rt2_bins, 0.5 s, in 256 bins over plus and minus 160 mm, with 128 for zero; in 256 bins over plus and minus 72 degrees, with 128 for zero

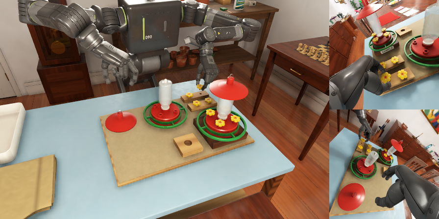R 485 -304 1031, 1 -1 -100, 43 90 0, 62, tips 15 8 124, 24 85 126, 7 85 126, -10 40 66, -22 39 59. L 420 78 877, -1 -26 -97, -100 2 0, 17, tips 15 -24 124, 15 -68 125, 7 -44 63, -10 -42 57, -22 -42 51. Base. Camera 1129 -451 1405, -71 35 -61, 43 90 1

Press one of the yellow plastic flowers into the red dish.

0 128 127 128 128 128 128 89 128 128 128 128 128 128 128 128 128 128 128 128 128 128 128 132 84 133 128 128 163 249 128 128 128 128 128 128 128 127 128 128 127 127 128 128 128 128 128 128
